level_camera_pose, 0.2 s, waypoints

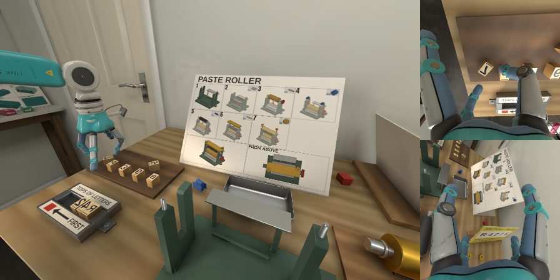R 357 -15 141, -53 47 70, 81 5 59, 126, tips 0 -73 123, 72 0 123, 0 72 123, -72 0 123. L -315 238 403, -1 100 -2, 95 1 31, 44, tips 0 29 123, 96 0 109, 0 -29 123, -93 0 112. Camera 295, 0 44 90, 100 0 0
R589496285447547570581505559126t500500500i500500500m500500500r500500500 L421560351499600498595501531044t500500500i500500500m500500500r500500500

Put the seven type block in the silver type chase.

L421562353500600498591501542044r498500498
